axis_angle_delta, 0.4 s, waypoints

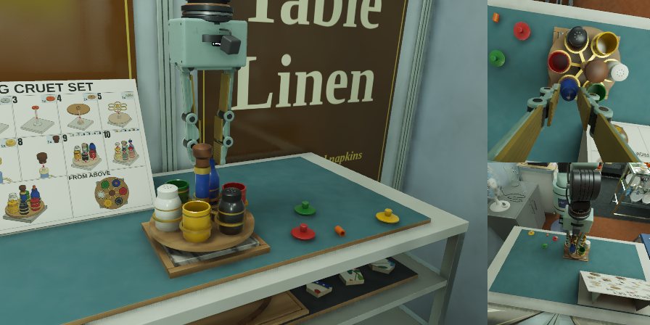R 824 178 165, -1 0 -100, 0 100 0, 36. Camera 174 451 381, 83 -45 -32, -47 -88 3

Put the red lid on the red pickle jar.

position: -0.4 -0.4 6.8; rotation: 0.01 -0.05 1.00 3.8; gripper: 3.6
